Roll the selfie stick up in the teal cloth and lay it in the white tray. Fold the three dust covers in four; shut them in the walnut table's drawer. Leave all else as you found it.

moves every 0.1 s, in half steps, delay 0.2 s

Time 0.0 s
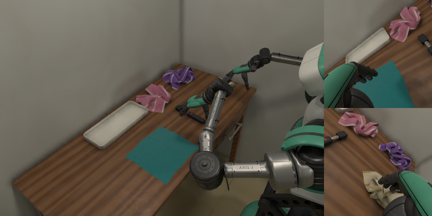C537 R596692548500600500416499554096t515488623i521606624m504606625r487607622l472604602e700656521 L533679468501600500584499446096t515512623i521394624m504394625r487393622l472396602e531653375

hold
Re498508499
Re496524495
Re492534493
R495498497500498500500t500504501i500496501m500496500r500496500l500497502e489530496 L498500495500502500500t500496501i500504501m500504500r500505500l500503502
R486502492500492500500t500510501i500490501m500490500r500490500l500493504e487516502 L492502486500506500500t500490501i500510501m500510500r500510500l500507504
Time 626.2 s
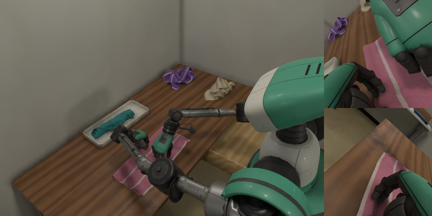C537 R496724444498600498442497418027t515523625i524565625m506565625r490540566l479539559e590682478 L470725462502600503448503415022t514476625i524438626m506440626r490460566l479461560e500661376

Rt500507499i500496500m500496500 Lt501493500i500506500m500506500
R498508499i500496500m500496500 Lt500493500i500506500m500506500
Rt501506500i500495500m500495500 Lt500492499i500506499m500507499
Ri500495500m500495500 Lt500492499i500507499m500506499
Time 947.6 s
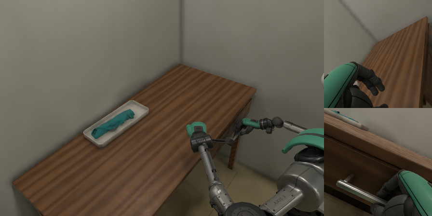C537 R599752516448585500428456553000t516543622i518552624m505542620r490543555l478542551e703710449 L534690443500594534499534406023t515472624i524435625m506434625r490460566l479461559e544638322

R489504515
R490504513
R490504513
R488504514m499494495
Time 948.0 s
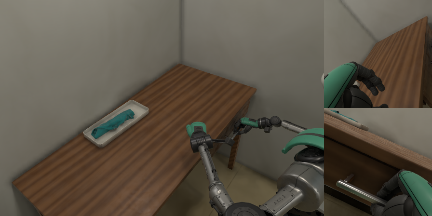C537 R597752517448585499427456553000t516543622i518552624m505542620r490543555l478542551e701710451 L534690443500594534499534406023t515472624i524435625m506434625r490460566l479461559e544638322

R488504514
R490504513
R490504513
R488504514497500501500m499494496
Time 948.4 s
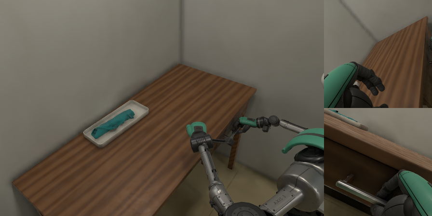C537 R595752519448585499427456553000t516543622i518552624m505541619r490543555l478542551e699710452 L534690443500594534498534406023t515472624i524435625m506434625r490460566l479461559e544638322

R487504515
hold
R498504503500500500500t504535480
hold
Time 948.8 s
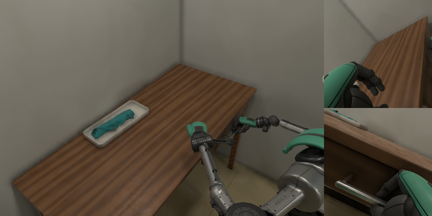C537 R595753519448585500428456553000t517542623i518551623m505540619r490543555l478542551e698710452 L534689443500594534498534406023t515472624i524435625m506434625r490460566l479461559e544638322

R495502504t504534480
Rt504533480
Ri502486493
Rt504531480m499496497
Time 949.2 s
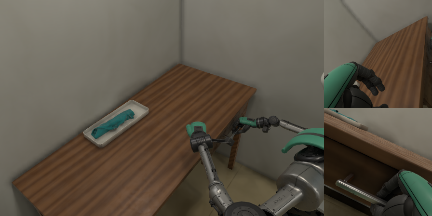C537 R595753519448585501428455553000t516543622i518552624m505540619r490543556l478542551e699710452 L534690443500594534499534406023t515472624i524435625m506434625r490460566l479461559e544638322

R496500503t502520488i501494496m500504500r500499502l501499502
R498500503t499497498i499510501m501517505r500499504l501499503
R501498503t497480502i501519503m502526507r500496507l501497507
R502496501t497476503i502519503m500522506r500498509l500498504
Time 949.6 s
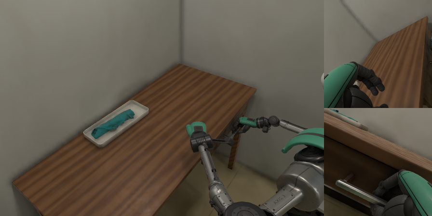C537 R595753519448586501427455552000t517543621i524552623m505542618r490543556l478542552e699710452 L534690443500594534499534406023t515472624i524435625m506434625r490460566l479461559e544638322

Rt498480503i501512502m500515503r500499508
R500502500t500493501m499512502r500500507l500500502
Rt501500500m500511501
Rt501503500i499499500m500510501r500500505
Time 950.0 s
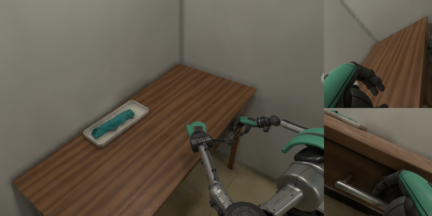C537 R596752519448585501428455553032t514520624i525571626m506563625r490540564l478539556e700710451 L534690443500594534499534406023t515472624i524435625m506434625r490460566l479461559e544638322

R496504503r500501505l501500502
Ri500499499m500509501
Rt500501500
Rm501508500
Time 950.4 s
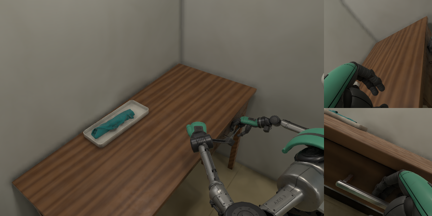C537 R597751518448585501428455553032t515523624i524570625m506569625r490540566l479539560e700710451 L534690443500594534498534406023t515472624i524435625m506434625r490460566l479461559e544638322

Rt500501500i500499500
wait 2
R497500505
R500494504m500507501
R506486506m500506501r499500502
R511476504m500505501
